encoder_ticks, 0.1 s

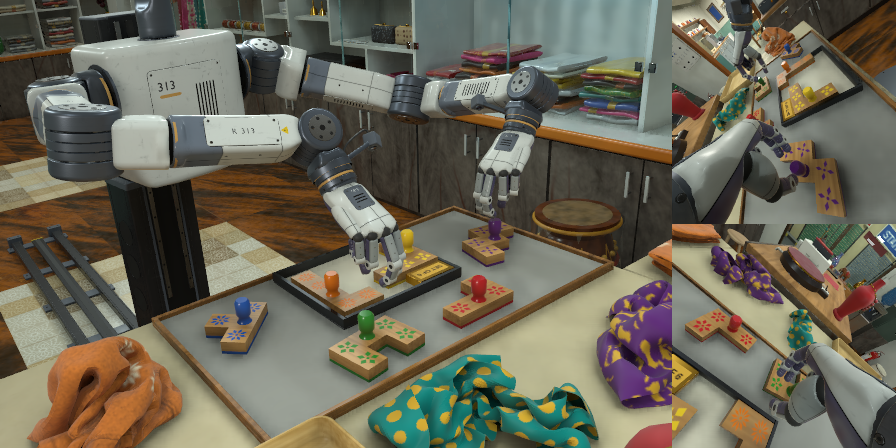R joints 93 19 -99 90 55 -73 82, 627 -18 101, 0 1 -100, 100 -6 0, 33, tips 15 23 124, 24 70 125, 6 71 126, -10 40 66, -21 39 60. L joints 65 44 -48 62 98 -91 -72, 613 318 95, 0 0 -100, -8 100 0, 33, tips 15 -23 124, 24 -71 125, 7 -71 125, -10 -40 66, -22 -39 60. Torso joints 632. Base. Camera 1236 -640 546, -69 62 -39, 69 72 -7
3101,2269,916,3075,2677,1216,2986,33,15,23,124,24,70,125,6,71,126,-10,40,66,-21,39,60,2784,2553,1504,2758,3167,1008,1223,33,15,-23,124,24,-71,125,7,-71,125,-10,-40,66,-22,-39,60,632,0,0,2048

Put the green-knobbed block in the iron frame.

3092,2236,915,2996,2679,1077,3168,33,15,22,125,24,71,125,6,71,126,-10,40,66,-21,39,60,2783,2554,1504,2758,3167,1008,1223,32,15,-23,124,24,-71,125,7,-71,125,-10,-40,66,-21,-39,60,633,0,0,2048
